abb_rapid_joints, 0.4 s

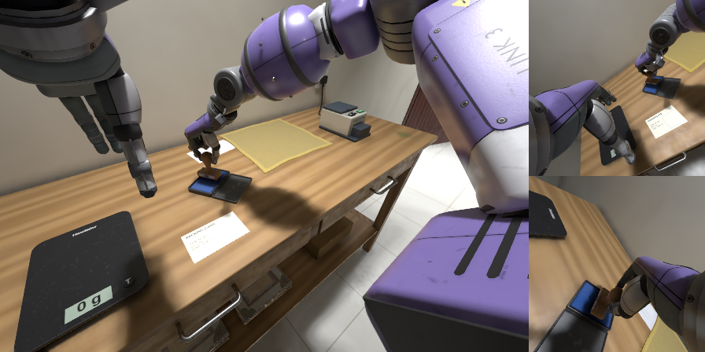R joints -14 147 28 85 -48 23 167, 665 -214 881, 9 -8 -99, 84 54 3, 12, tips 15 27 124, 15 65 125, 7 43 69, -10 41 61. L joints 154 15 -79 109 84 -101 93, 448 -55 1042, 0 0 -100, -100 0 0, 96, tips 15 12 123, 21 -106 124, 4 -106 125, -13 -107 122. Torso joints 270. Camera 196 -52 1167, 64 -49 -59, -60 -80 0
T_ROB_R: MoveAbsJ [-13.9,147.2,27.9,85.4,-47.6,22.7,167.3], vmax, fine, tool0;
T_ROB_R: g_MoveTo 12.3;
T_ROB_R: Set_thumb [15.1,27.2,124.2];
T_ROB_R: Set_index [15.5,65.5,125.0];
T_ROB_R: Set_middle [6.8,43.4,68.6];
T_ROB_R: Set_ring [-10.0,41.4,60.6];
T_ROB_L: MoveAbsJ [153.6,14.7,-78.8,109.1,84.2,-101.2,92.9], vmax, fine, tool0;
T_ROB_L: g_MoveTo 96.0;
T_ROB_L: Set_thumb [15.1,12.0,123.1];
T_ROB_L: Set_index [21.1,-105.7,124.2];
T_ROB_L: Set_middle [4.0,-106.2,125.3];
T_ROB_L: Set_ring [-12.5,-106.9,121.6];
Set_torso [269.9];

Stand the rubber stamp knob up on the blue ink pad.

T_ROB_R: MoveAbsJ [-15.3,146.9,27.9,85.7,-47.8,20.9,166.6], vmax, fine, tool0;
T_ROB_R: g_MoveTo 8.1;
T_ROB_R: Set_thumb [15.1,30.4,123.3];
T_ROB_R: Set_index [15.6,63.5,124.9];
T_ROB_R: Set_middle [6.8,43.4,69.6];
T_ROB_R: Set_ring [-10.0,41.6,61.1];
